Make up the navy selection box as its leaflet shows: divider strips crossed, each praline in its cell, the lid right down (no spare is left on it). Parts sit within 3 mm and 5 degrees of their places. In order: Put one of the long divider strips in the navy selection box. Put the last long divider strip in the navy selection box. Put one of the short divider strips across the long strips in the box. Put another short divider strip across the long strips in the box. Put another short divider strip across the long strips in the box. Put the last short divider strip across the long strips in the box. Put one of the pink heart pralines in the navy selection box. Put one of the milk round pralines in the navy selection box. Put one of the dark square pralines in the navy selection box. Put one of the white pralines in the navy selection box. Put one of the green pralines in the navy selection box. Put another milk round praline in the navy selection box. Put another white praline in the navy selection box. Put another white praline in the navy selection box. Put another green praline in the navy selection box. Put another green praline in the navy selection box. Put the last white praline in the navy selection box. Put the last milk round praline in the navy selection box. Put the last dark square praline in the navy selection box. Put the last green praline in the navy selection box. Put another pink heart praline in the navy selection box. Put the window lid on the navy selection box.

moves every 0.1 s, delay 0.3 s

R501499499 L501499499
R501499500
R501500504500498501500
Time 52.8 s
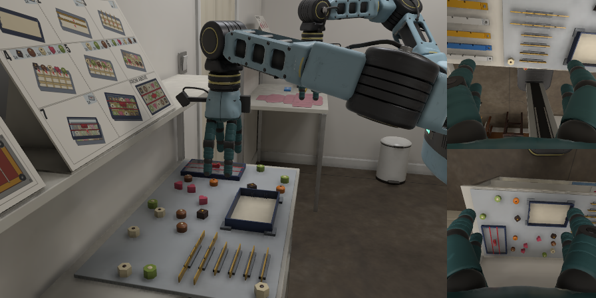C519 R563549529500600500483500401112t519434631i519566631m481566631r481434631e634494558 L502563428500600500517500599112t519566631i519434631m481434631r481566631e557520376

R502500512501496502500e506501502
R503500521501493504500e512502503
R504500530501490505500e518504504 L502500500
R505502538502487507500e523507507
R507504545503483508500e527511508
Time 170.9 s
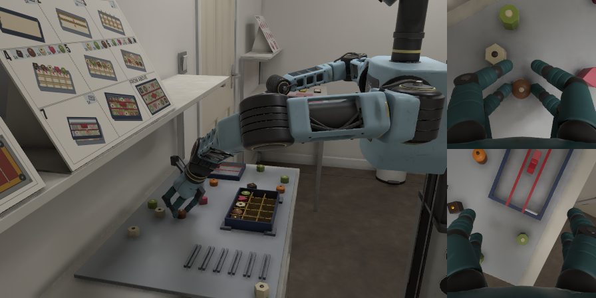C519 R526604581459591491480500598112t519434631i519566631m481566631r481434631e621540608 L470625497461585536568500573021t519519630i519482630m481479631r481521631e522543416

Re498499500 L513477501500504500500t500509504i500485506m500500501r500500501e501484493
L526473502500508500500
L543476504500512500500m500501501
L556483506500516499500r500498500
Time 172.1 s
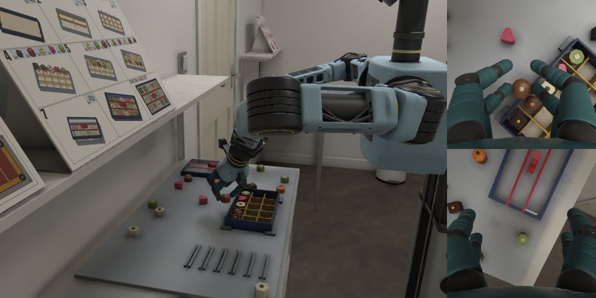C519 R526604581459591491480500598112t519434631i519566631m481566631r481434631e621540608 L505614502475585547589500546022t519519631i519481631m481479632r481521632e524534407

L518506501500505499500r500495498
Lm500505499
Lm500506499r500494498
hold
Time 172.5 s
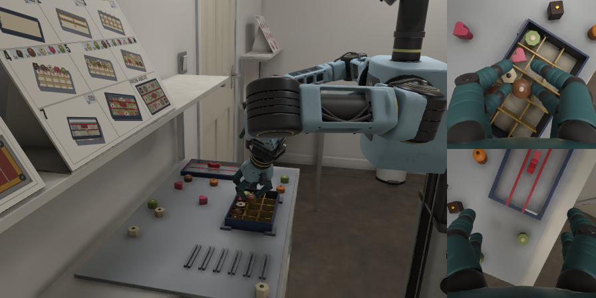C519 R526604581459591491480500598112t519434631i519566631m481566631r481434631e621540608 L522616504484585550595500531022t519519631i519481631m481479631r481521632e524535408

hold
L500503499
L499508499m500507498r500494498
L500510499r500493498
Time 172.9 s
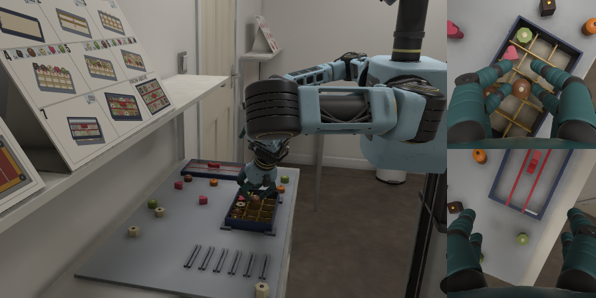C519 R526604581459591491480500598112t519434631i519566631m481566631r481434631e621540608 L524617504485585551596500529022t519519631i519481631m481479632r481520631e523535409

L500510499
L501506499
Lm500508497
hold
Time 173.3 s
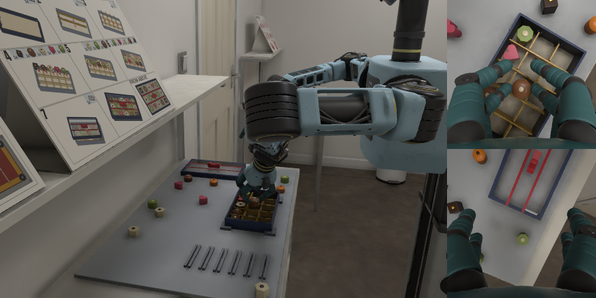C519 R526604581459591491480500598112t519434631i519566631m481566631r481434631e621540608 L523619504485585551596500529022t519519631i519481631m481479632r481520631e523537409

Lr500492498
hold
Lt500507500i500493500m500502498r500498499
L500499499t500514500i500487500m500493499r500507499
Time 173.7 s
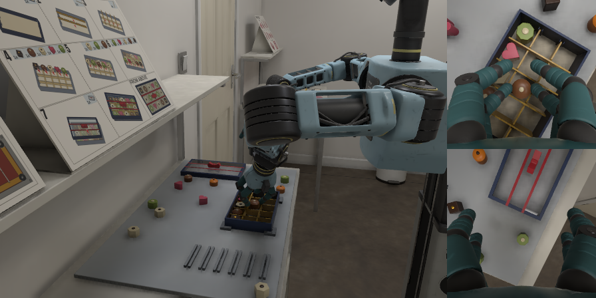C519 R526604581459591491480500598112t519434631i519566631m481566631r481434631e621540608 L523620504485585551596500529022t519519631i519481631m481480631r481520631e523538409

L500497500t500512500m500491499r500509499
L500493500m500490499r500510499
L500489498m500493501r500507500
L500486489r500504501
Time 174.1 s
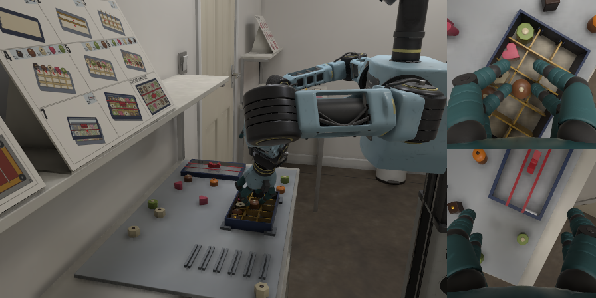C519 R526604581459591491480500598112t519434631i519566631m481566631r481434631e621540608 L523620504485585551596500529033t519525631i519476631m481478630r481522631e523538409

L500485478499501500500m500498501
L500487461e513482466
L500491447498502500500e521490451
L499495437497501499500e530501438
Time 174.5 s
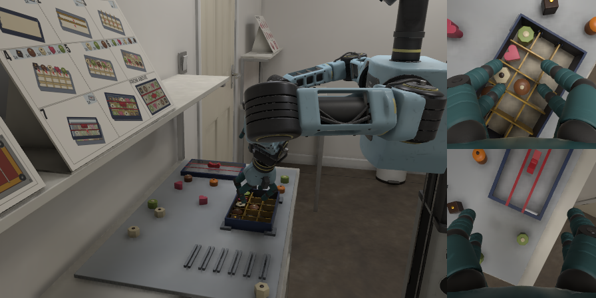C519 R526604581459591491480500598112t519434631i519566631m481566631r481434631e621540608 L523617504485585551596500529047t519532631i519468631m481469631r481531630e524536408

L499498432497502499500e540512433
L499500430497502499500e550519432
L500501430497502499500e558521437
L500501430497501499500e564520444
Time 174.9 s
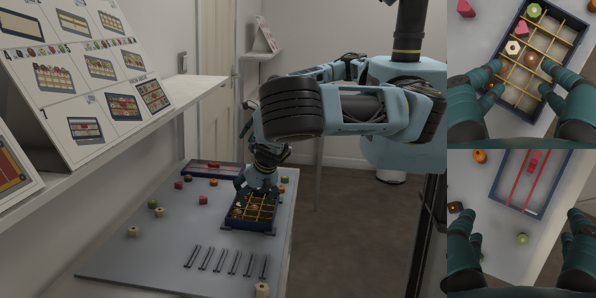C519 R526604581459591491480500598112t519434631i519566631m481566631r481434631e621540608 L523614488485586549596501527048t519532631i519468631m481468631r481532631e530533392

L500501430496502499500
L500501430
L500501430496502499500
L500501430
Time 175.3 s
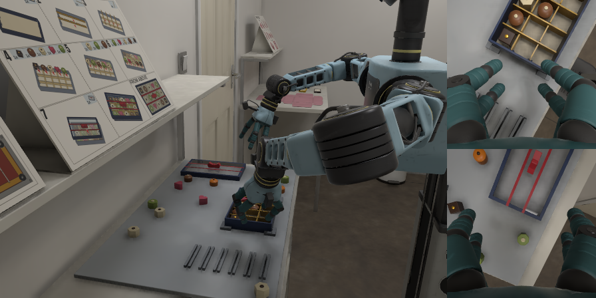C519 R526604581459591491480500598112t519434631i519566631m481566631r481434631e621540608 L522614465487587547597501525048t519532631i519468631m481468631r481532631e549539370

L500502431496502499500
L499504435
L499507441497502499500
L500512455e523506500
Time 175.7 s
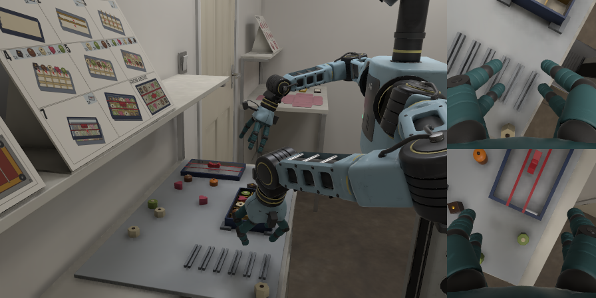C519 R526604581459591491480500598112t519434631i519566631m481566631r481434631e621540608 L522614441488589545597501524048t519532631i519468631m481468631r481532631e573544358

L500514470498501499500
L500511485498500499500
hold
L501501498
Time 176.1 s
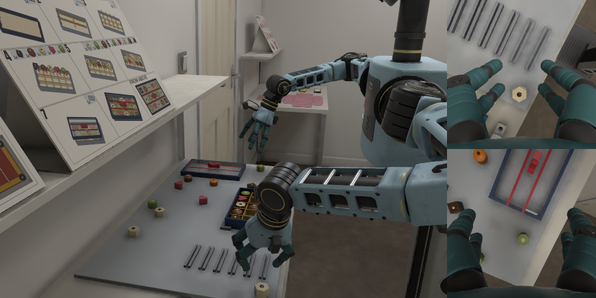C519 R526604581459591491480500598112t519434631i519566631m481566631r481434631e621540608 L521616421490590543598501522048t519532631i519468631m481468631r481532631e588546356

hold
hold
L502506501t500495500i500505500m500505500r500495500
L502512501
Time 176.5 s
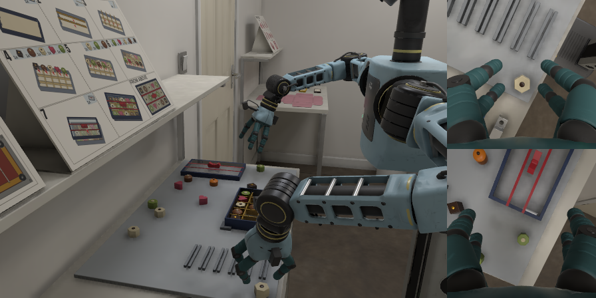C519 R526604581459591491480500598112t519434631i519566631m481566631r481434631e621540608 L521619417491591542598500521048t519532631i519468631m481468631r481532631e589547356

L501516501i500505500r500495500
L501514500t500495500i500505500m500505500r500495500
L501510500i500506499m500505499r500494499
Lt500489497i500517495m500517495r500483495
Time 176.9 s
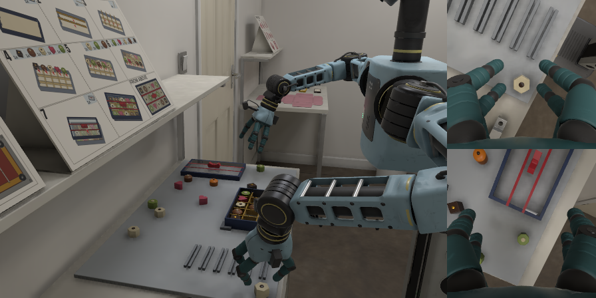C519 R526604581459591491480500598112t519434631i519566631m481566631r481434631e621540608 L521620417491591541598500521042t519528631i519471631m481471631r481529631e588547356

Lt500497500i500506499m500506499r500494499
Lt500501501i500498501m500498501r500502501
Lm500495502r500505502
Lr500505502
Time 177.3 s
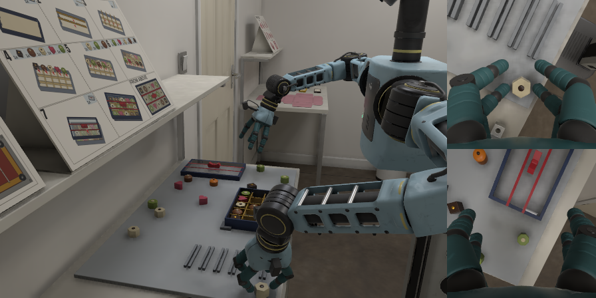C519 R526604581459591491480500598112t519434631i519566631m481566631r481434631e621540608 L521625417491591541598500521028t519522630i519478630m481478630r481521630e586546356

Lm500498501r500502500
Lt500501500
L500499500
Lm500501500
